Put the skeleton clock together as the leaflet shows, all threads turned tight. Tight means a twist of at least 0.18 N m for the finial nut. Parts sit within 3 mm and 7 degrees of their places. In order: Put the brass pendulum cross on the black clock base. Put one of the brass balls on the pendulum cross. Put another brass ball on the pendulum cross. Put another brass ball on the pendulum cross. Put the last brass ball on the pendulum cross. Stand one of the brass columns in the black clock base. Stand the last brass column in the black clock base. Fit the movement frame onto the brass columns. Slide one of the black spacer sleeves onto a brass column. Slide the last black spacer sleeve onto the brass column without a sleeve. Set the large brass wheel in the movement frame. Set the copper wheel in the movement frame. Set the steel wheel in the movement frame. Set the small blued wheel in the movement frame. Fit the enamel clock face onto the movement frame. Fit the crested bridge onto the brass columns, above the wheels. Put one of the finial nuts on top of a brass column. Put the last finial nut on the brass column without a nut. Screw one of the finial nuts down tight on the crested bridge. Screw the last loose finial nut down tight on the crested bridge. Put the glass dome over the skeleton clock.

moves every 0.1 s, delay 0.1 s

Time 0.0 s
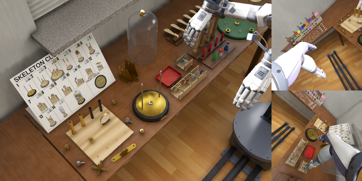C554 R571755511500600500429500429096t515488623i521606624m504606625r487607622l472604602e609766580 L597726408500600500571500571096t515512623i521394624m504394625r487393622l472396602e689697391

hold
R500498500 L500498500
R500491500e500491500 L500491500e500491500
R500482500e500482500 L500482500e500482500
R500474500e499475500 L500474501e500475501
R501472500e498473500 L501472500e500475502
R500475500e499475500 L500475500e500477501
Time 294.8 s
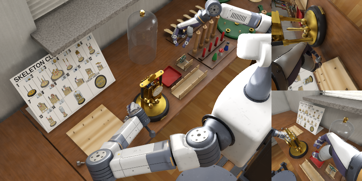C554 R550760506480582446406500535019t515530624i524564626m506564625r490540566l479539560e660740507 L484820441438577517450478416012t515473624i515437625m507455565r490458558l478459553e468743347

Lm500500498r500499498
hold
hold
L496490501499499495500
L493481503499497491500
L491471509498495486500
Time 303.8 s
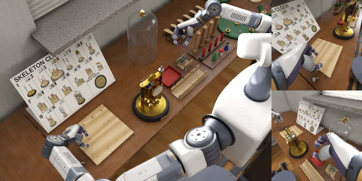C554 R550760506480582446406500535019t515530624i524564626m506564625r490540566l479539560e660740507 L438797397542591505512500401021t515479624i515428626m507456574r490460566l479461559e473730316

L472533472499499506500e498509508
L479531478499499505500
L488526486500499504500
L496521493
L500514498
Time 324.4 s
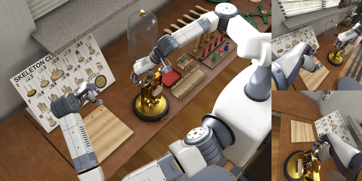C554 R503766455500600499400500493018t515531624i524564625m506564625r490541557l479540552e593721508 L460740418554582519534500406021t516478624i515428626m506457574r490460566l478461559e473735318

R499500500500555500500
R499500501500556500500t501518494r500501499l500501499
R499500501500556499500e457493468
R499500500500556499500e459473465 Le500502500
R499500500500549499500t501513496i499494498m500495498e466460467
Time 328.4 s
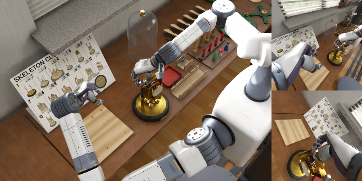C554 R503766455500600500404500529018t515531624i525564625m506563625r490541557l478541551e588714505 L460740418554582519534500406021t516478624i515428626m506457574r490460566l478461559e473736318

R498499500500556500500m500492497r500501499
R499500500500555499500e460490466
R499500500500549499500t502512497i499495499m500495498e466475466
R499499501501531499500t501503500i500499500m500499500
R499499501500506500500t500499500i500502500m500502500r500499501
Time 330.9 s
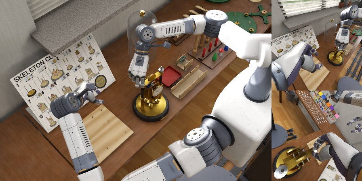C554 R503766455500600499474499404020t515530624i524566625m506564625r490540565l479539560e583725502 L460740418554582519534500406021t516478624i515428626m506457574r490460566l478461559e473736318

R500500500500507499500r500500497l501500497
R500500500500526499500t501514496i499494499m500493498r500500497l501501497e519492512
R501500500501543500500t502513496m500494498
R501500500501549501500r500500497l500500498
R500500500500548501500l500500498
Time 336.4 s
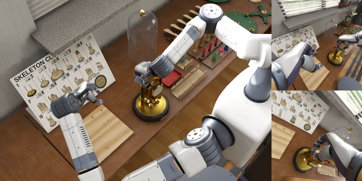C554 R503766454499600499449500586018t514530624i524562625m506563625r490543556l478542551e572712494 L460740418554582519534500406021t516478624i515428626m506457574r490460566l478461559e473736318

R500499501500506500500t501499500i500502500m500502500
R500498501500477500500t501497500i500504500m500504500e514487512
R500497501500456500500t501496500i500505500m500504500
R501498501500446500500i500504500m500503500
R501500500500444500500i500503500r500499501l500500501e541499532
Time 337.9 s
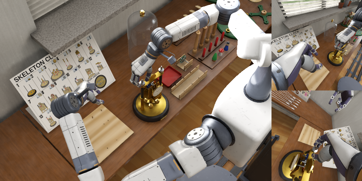C554 R503765455500600500420500439030t514524624i524569626m506569625r490541565l478540559e594714508 L460740418554582519534500406021t516478624i515428626m506457574r490460566l478461559e473736318

R500503501500450501500i500494500m500495500
R500503500500462500500t500505500i500499500m500495500
R500501500500480500500t500501499i500497499m500499499
Rt500509497i499494498m500497498r500500498l500501499
Rt501516495i499491497m500494497r500500497l500500497
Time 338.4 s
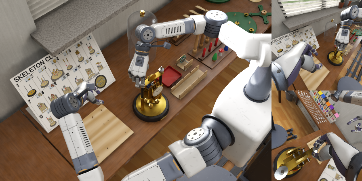C554 R503766455500600500474500404021t516529625i524565626m506564626r490540566l479539560e583725502 L460740418554582519534500406021t516478624i515428626m506457574r490460566l478461559e473736318

Rt501518494i498489497m500492497r500500497l501500497
R500500500500508500500r500500497l501500497
R500500500500527500500m499492497r500500497l501501497e520492513
R500500501500544500500r500500497
R501500501500549500500r500500497l500500498
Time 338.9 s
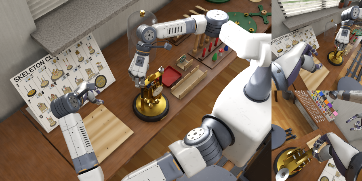C554 R503766455500600500461500408018t515530624i524563626m506564625r490540562l479539555e586724504 L460740418554582519534500406021t516478624i515428626m506457574r490460566l478461559e473736318

R500500500500548500500r500500497l500500498
R500500500500546500500
R500500500500545501500
R500500501500546500500r499501498l500501499e498488499
R499500501500548500500
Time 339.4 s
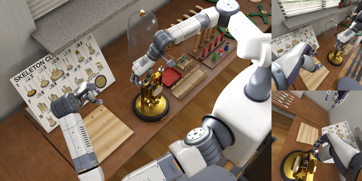C554 R503766455500600500407500463018t515531624i524564626m506564625r491540558l479540553e595715509 L460740418554582519534500406021t516478624i515428626m506457574r490460566l478461559e473736318

R499500501500551500500
R499500500500553500500r500502499l500501499
R499500500500555500500e463496478
R499500501500556500500
R499500501500556499500e458498468
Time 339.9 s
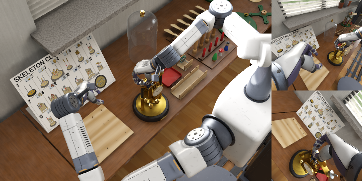C554 R503766454500600499411500546018t515531624i524564626m506564625r490542556l478541551e584713503 L460740418554582519534500406021t516478624i515428626m506457574r490460566l478461559e473736318

R499500501500556499500e460496466
R500500501500549499500t501512497i499494498m500496499e467482467
R500500501501530499500t501503500i500499500m500499500e480477477
R500499501500506500500t501499500i500502500m500502500
R500498501500477500500t501497500i500504500m500504500e514487512
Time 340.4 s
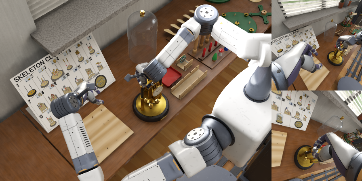C554 R503766454500600500472500596019t514529624i524563626m506563625r490542556l478542551e568708489 L460740418554582519534500406021t516478624i515428626m506457574r490460566l478461559e473736318

R501498501499457500500t501497500i500504500
R501498501500446499500
R501499500500444500500t500499499e540500532
R500500500500444500500i500502500r500499502l500499502
R501500499500445500500t500499500m500501500r500498506l501498505e538504525
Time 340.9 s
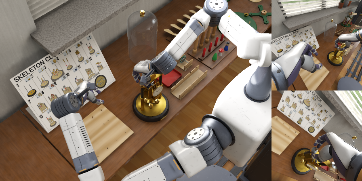C554 R503766455500600500420500561027t515526624i524568626m506567625r490542556l478542551e580704499 L460740418554582519534500406021t516478624i515428626m506457574r490460566l478461559e473736318

R501501500499447500500l500499504
R500500500499450501500
R499500500499453501500m501501500r500500502l500500502
R499499500499455501500r500500502
R499499500499456500500r500500502
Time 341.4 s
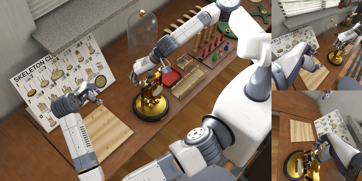C554 R503766455501600501402501479030t515524624i524569626m506568625r490540562l478540556e594707508 L460740418554582519534500406021t516478624i515428626m506457574r490460566l478461559e473736318

R499499500499457501500r500500502l500500502e494534499
R500501500500455501500t500503500i500495499m500497500r500500502l501499503e487542494
R500503501500452500500t500504500i500494499m500496500r500500502
R500503501500449500500t500504500i500494500m500496500
R500502499500462500500t500504500i500501500m500496500
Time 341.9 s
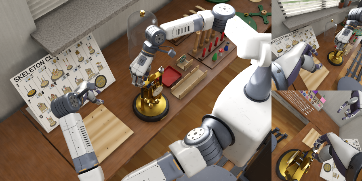C554 R503766455500600500443500418025t515527624i524566625m506567625r490540566l479539559e590722506 L460740418554582519534500406021t516478624i515428626m506457574r490460566l478461559e473736318

R500501499500481500500t500503500m500501500
Rt500502500i499498500m500499500
Rt500509498i499493499m500497499r500500498l500501498
Rt501515495i499490497m499492497r500500497l500500497
R500501500500508500500t502517494i499490497m499491496r500500497l501500497
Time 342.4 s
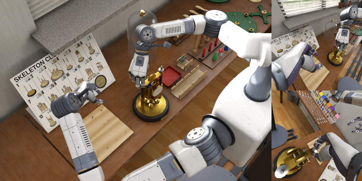C554 R503766455500600499474499403021t515529624i524565626m506565625r490540566l479539559e583725502 L460740418554582519534500406021t516478624i515428626m506457574r490460566l478461559e473736318

R500501501500527500500t502517494i499490497m500491496r500500497l501500497e520494513
R500500501500544500500t501513496i499493498m500494498r500500497
R500500501500550500500r500500497l500500498
R500500500500549501500t501514496i498492498m500493498r500500497l500500498
R500500500500546501500t502516495i498491497m500492497l500500498
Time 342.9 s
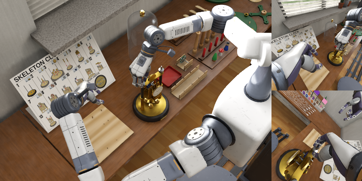C554 R503766455501600500433500426018t515531624i525563625m506564625r490540561l479539555e591721507 L460740418554582519534500406021t516478624i515428626m506457574r490460566l478461559e473735318

R500500500500544500500t502517495i498490497m500491497r500501497l500501498
R499500501500546500500l500501498
R499500501500548500500t501511497i498493498m500494498
R499500501500551500500t501512497r499501499l500501499
R499500501500553500500t502514496i498492498m499493498
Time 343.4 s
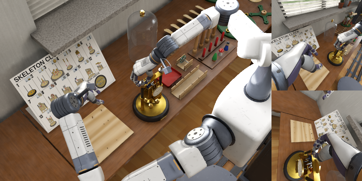C554 R503766454500600500400500494018t515530624i524563625m507564625r490541557l479540552e593713508 L460740418554582519534500406021t516478624i515428626m506457574r490460566l478461559e473735318

R499500501500555500500r500501499l500501499
R499500501500556500500t501512496i499493498m500495498r500502499e460497473
R500500501500556500500t501513496
R500500501500556499500t501515496i498493498m500495498e461495467
R500500500500550499500t501511498i499495499m500496499e466483466
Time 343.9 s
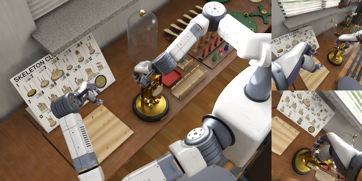C554 R503766454500600500434500575019t516529624i524563625m506563625r490543556l478542551e576712498 L460740418554582519534500406021t516478624i515428626m506457574r490460566l478461559e473736318

R500500500501530499500t500502500i500499500m500499500e480477477
R500500501501505500500t501498500i500502500m500501500r500499500
R501498501500477500500t501496500i500504500m500503500e515489514
R501498501499457500500i500504500m500503500
R501498501499447500500m500503500e537492531
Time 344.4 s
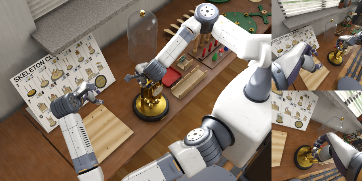C554 R503766455500600500463500593023t516526624i524565625m506565625r490542556l478542551e569706491 L460740418554582519534500406021t516478624i515428626m506457574r490460566l478461559e473736318

R501499500500444500500i500502500m500502500r500500503l500500502
R500499500500444501500r500499504l500499503
R500500499500445501500m500501500r500499507l501498506e538505525
R500500500499447501500l500499504
R500500500499450500500r500499504l500500503
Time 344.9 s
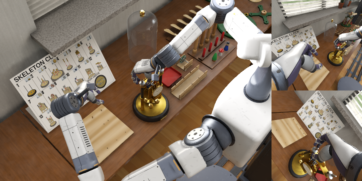C554 R503766455501600500404500528028t516525624i524568625m506568625r490541560l478540554e587705504 L460740418554582520534500406021t516478624i515428626m506457574r490460566l478461559e473736318

R500500500499453500500t499500500r500500502l500500502
R499500500499456501500r500500502
R499499501499457501500r500500502
R499500500500456501500l501500501e494537499 Le500500501
R500500500500455500500t500504500i499496500m500497500l501499502e487543494
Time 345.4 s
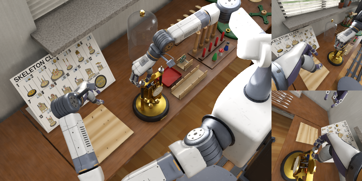C554 R503766455500600500412500452029t515525624i524568625m506569625r490540565l478540558e594710508 L460740418554582519534500406021t516478624i515428626m506457574r490460566l478461559e473736318

R500503500500452500500t500505500i499495500m500495500
R500503501500449500500t500505500i500495500m500495500
R500503500500461501500t500505500i500499500m500499500
Rt500502499i500497499m500499499
Rt501509497i499495498m500496498r500500498l500500498
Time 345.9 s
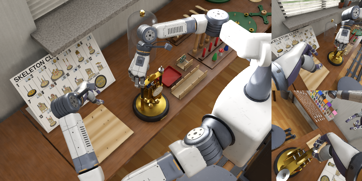C554 R503766455500600499470499405021t515529625i524565626m506565626r490540566l479539560e584725503 L460740418554582519534500406021t516478624i515428626m506457574r490460566l478461559e473736318

R501500500500500500500t501516495i499491497m500492497r500500497l500500497
Rt502518494i498490497m500491496r500500497l501500497
R500500500500508499500t502517495m500491497r500500497l501501497
R500500500501527499500r500500497e518491512
R500499501501543500500r500500497l500500498
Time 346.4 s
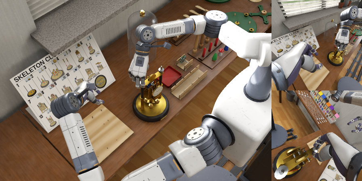C554 R503767455500600499471499404018t515530624i524564625m507564625r490540563l479539556e584725502 L460740418554582519534500406021t516478624i515428626m506457574r490460566l478461559e473736318

R501499501500549501500m499492497r500500497l500500498
R500500500499548501500
R500500500500546500500r500501497l500501498
R500499500500545500500
R500500500500546500500
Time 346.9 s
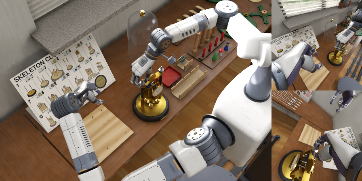C554 R503767455500600500413500450018t515531624i524564625m506564625r491540559l479540553e594717509 L460740418554582519534500406021t516478624i515428626m506457574r490460566l478461559e473736318

R500500500500548500500r499501499l500501499
R499500500500550500500
R499500500500553500500
R499500501500555500500r500501499l500501499
R499500501500556500500
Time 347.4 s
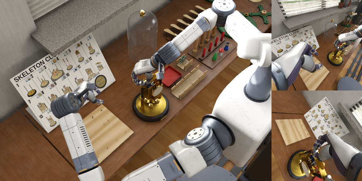C554 R503767454501600500404501528018t515531624i524564625m506564625r490542557l478541552e588712505 L460740418554582519534500406021t516478624i515428626m506457574r490460566l478461559e473736318

R499500501500556500500e459500469
R499500501500557500500e460495466
R499500501500550500500t501512497i499494499m500495499e466481466
R500499501501531499500t500503500i500499500m500499500e480480478
R500499501501506499500t501499500i500502500m500502500e496482493
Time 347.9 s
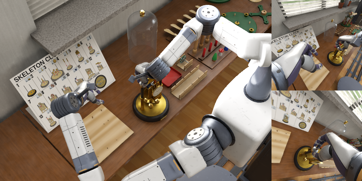C554 R503767454499600499464500593018t515530624i523563625m506563625r490542556l478542551e569710491 L460740418554582519534500406021t516478624i515428626m506457574r490460566l478461559e473736318

R500498501500477499500t501497500i500504500m500504500
R500498501499457500500i500504500
R501498501499446500500m500502500e538495533
R501499500499444500500
R501499500500444500500e541499529
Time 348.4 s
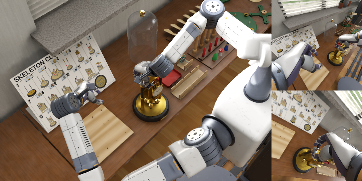C554 R503766455500600500433500574027t515526625i524568625m506567625r490542556l478542551e576705496 L460740418554582519534500406021t516478624i515428626m506457574r490460566l478461559e473736318

R501500499500445500500t500499500r500499502l500499501
R500500500500447501500m500501500r500499504l500499503
R500500500499450501500l500499504
R500500501499452501500r500499506l501497504
R499499501499455500500i500501500r500499505l501498505
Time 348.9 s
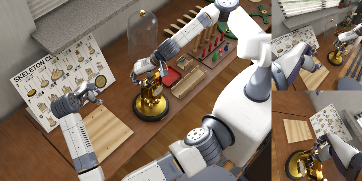C554 R503766455501600501400501494028t515525625i524568626m506568625r490541559l478541554e592706507 L460740418554582519534500406021t516478624i515428626m506457574r490460566l478461559e473736318

R499500500499457500500r500499505
R499500499499457500500r500500502e494535499
R499501500499455501500t500504500i500496500m501497500r500500502l500500502e487543494 Le500498499
R500502501499452500500t500506500i500494500m501496500
R499502501500449500500m500496500
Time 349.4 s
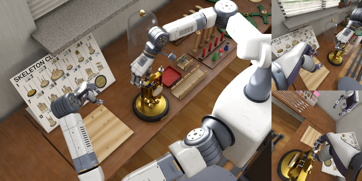C554 R503766455500600500431500428027t515526625i524568626m506568625r490540565l479539559e592719507 L460740418554582519534500406021t516478624i515428626m506457574r490460566l478461559e473736318

R500502499500462501500t500505500i500499500m499500500
R500502499500481501500t500502499i499497499m500499499
Rt501511497i499494499m500496499r500500498l501500498
Rt501518494i499491497m500493497r500500497
R500500500t501520493i499490497m500492497r500500497l501500497
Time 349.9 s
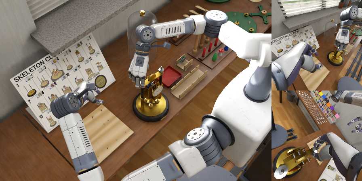C554 R503766455500600499474499403020t515530625i524565626m506565625r490540566l479539559e583725502 L460740418554582519534500406021t516478624i515428626m506457574r490460566l478461559e473736318

R500500500500508500500t502519494m500491497r500500497
R500500500501527500500r500500497l501500497e518493512
R500500500500544500500r500500497
R500499500500549500500r500500497l500501498e527480516
R500500500499548500500r500500497l500500498
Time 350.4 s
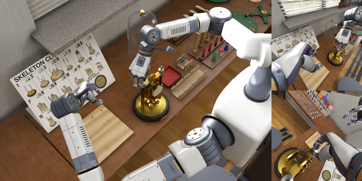C554 R503767455500600500446500416018t515531624i524564625m506564625r490540561l479539555e589723506 L460740418554582519534500406021t516478624i515428626m506457574r490460566l478461559e473736318

R499500500500546500500
R500500500500545500500r500501498l500501498e506484503
R499500500500546500500
R499500501500549500500
R499500501500551500500r499501499l500501499
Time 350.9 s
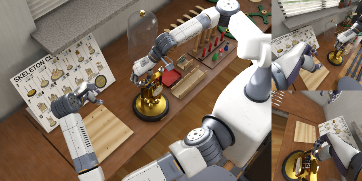C554 R503767455500600500403500478018t515531624i524564625m507564625r490541558l479540552e594714509 L460740418554582519534500406021t516478624i515428626m506457574r490460566l478461559e473736318

R499500501500553500500
R499500500500555500500
R499500501500556500500r500501499l500501499e460495473
R499500501500556500500
R499500501500556499500e460495466
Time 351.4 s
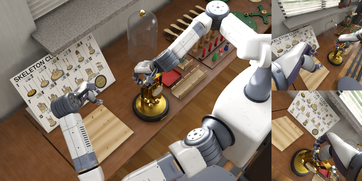C554 R503767454500600500421500561018t515531624i524564625m507564625r490542557l478541551e580713500 L460740418554582519534500406021t516478624i515428626m506457574r490460566l478461559e473736318

R499500501500550499500t501513496i499494498m500495498e467485468
R500500501500530499500t500503500i500499500m500499500e480480478
R500499501500505500500t500499500i500502500m500502500e496482493
R500498501500477500500t501497500i500504500m500504500e514487512
R501497501500457500500t501496500i500505500m500505500
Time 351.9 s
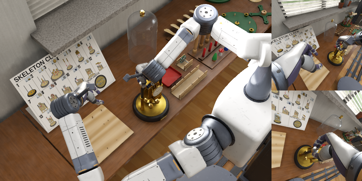C554 R503767454500600500471500596021t514528625i525564625m507565625r490542556l478542551e568707489 L460740418554582519534500406021t516478624i515428626m506457574r490460566l478461559e473735318

R501498501500447500500m500503500e537495532
R501499501500445500500m500501500r500500501l500499501
R500500500500444500500r500499502l501498503e540503529
R500500499499444500500i499500500r500498506l501498506
R501500500499447500500r500499505l500499504
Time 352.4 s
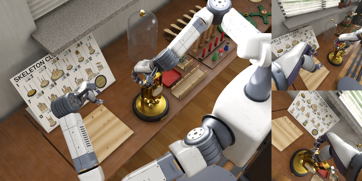C554 R503766455500600501411500545029t515525625i525569625m507569625r490542557l478541552e584705502 L460740418554582519534500406021t516478624i515428626m506457574r490460566l478461559e473736318

R501500500499450500500e525506514
R500500500499453501500t500500499r500500502l500500502
R499500500499455501500r500500502
R499500501499457501500r500500502
R499500500499457500500r500500502l501500502e493538498
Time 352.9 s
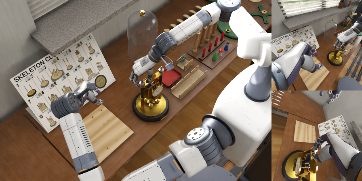C554 R503766455500600500407501464029t515525624i524569625m507569625r490540563l478540557e594708508 L460740418554582519534500406021t516478624i515428626m506457574r490460566l478461559e473736318

R499500500500456500500t500502500i500496500m500497500r500500502l501499502
R500502500500452500500t500504500i500495500m500495500r500500502
R499502501500449501500i500495500
R500503499499461500500t500503500i500499499m500498500
Rt500503500m500501500
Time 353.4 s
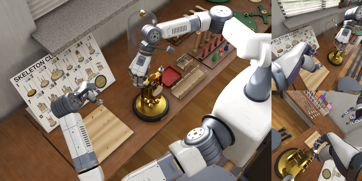C554 R503766455500600500458500409023t515528624i524566626m507565625r490540566l479539559e586723504 L460740418554582519534500406021t516478624i515428626m506457574r490460566l478461559e473736318

Rt500501500i500498500m500499500
R501500501501500501500t500508498i499494499m500495498r500500498l500501499
Rt501514496i499490498m499491497r500500497l501500497
Rt502517495i499490497m499490496r500500497l501500497
R500500501500508500500r500500497l501500497
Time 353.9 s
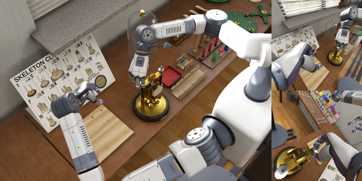C554 R503767455500600500474500403020t515530624i524564625m506564625r490540564l479539558e583724502 L460740418554582519534500406021t516478624i515428626m506457574r490460566l478461559e473736318

R500500501500527500500t502517495i498491498r500500497
R500500501500544500500i498491497m500492497r500500497l500500498
R500500501500549500500i498490497r500500497l500500498e527480516
R500500500500548500500
R500500500500546500500t501516495r500501497l500501498e513479507
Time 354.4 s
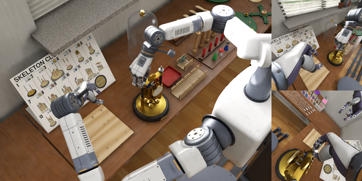C554 R503767455500600500433500426018t515530624i524563625m506563625r490540560l479539554e591721507 L460740418554582519534500406021t516478624i515428626m506457574r490460566l478461559e473736318

R500500500500545500500
R500500500499546500500
R500500500500548500500r499501499l500501499
R500500500500551500500
R499500501500553500500
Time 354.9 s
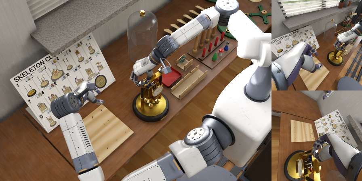C554 R503767454501600500400501494018t515530624i524563625m506563625r490541557l479541552e593713508 L460740418554582519534500406021t516478624i515428626m506457574r490460566l478461559e473736318

R499500501500555500500t502516495r500501499l500501499
R499500501500555500500
R499500501501556500500e458500468
R500500501501556500500e460495466
R500500500501549499500t502512497i499494498m500495499e467481467
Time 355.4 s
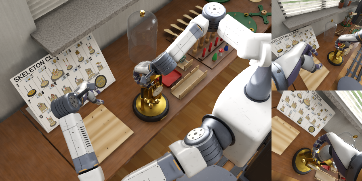C554 R503767454500600499434500575018t515530624i524562625m506563625r490542556l478542551e576713497 L460740418554582519534500406021t516478624i515428626m506457574r490460566l478461559e473736318

R500500500500530499500t500503500i500499500m500499500e480477477
R500499501500506500500t500499500i500502500m500502500
R501498501500477500500t501497500i500504500m500503500e515489514
R501498501500457500500t501497500i500504500m500503500
R501498501500446500500m500503500e537494532
